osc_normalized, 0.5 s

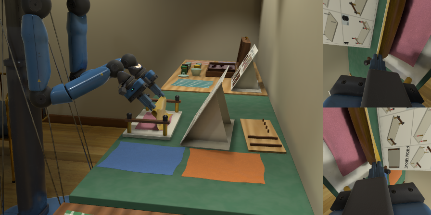R 514 -95 914, 72 0 -70, 70 0 72, 2. L 514 129 913, 72 0 -70, -70 0 -72, 2. Base. Camera 826 -1668 1338, -16 95 -26, 98 17 2

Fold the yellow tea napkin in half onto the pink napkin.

[-0.025, 0.001, -0.024, 0.000, 0.000, 0.000, 1.00, -0.025, 0.000, -0.024, -0.005, -0.012, -0.001, 1.00, 0.000, 0.000, 0.000]
